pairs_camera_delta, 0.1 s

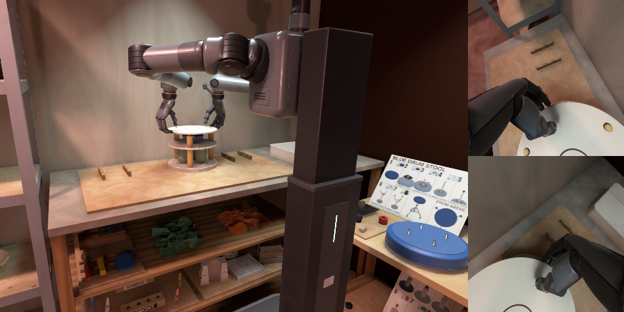R -130 -169 1529, -52 84 -11, 56 44 70, 32, tips 17 23 124, 26 70 125, 6 71 125, -15 71 121. L -297 -140 1376, 31 69 66, 63 -66 40, 34, tips 17 -22 124, 26 -72 125, 6 -73 125, -15 -72 121. Base. Camera 1240, 2 -97 -25

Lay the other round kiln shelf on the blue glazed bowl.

R: position x=-8 y=+6 z=-9 rotation rx=-0.9 ry=-0.7 rz=+1.2 grip=-15 thumb thumb_x=+0 thumb_y=+0 thumb_z=+1 index index_x=+0 index_y=-2 index_z=-1 middle middle_x=+0 middle_y=-24 middle_z=-8 ring ring_x=+0 ring_y=+0 ring_z=+0 | L: position x=+11 y=+0 z=+9 rotation rx=+1.5 ry=+0.5 rz=-1.0 grip=-15 thumb thumb_x=+0 thumb_y=+0 thumb_z=+0 index index_x=+0 index_y=+0 index_z=+0 middle middle_x=+0 middle_y=+29 middle_z=-13 ring ring_x=+0 ring_y=+1 ring_z=+1 | base forward=+0 left=+0 turn_left=+0.0
